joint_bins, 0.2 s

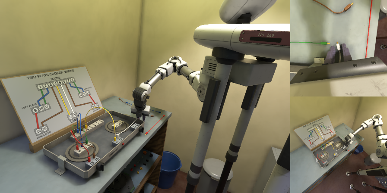R joints 17 102 -110 131 79 -89 -19, 557 182 22, 27 -29 -92, -73 -68 0, 23. Torso joints 672. Base. Camera -227 710 539, 77 -53 -35, -54 -84 9

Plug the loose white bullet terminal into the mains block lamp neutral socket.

129 128 128 128 127 129 127 54 128 128 128 128
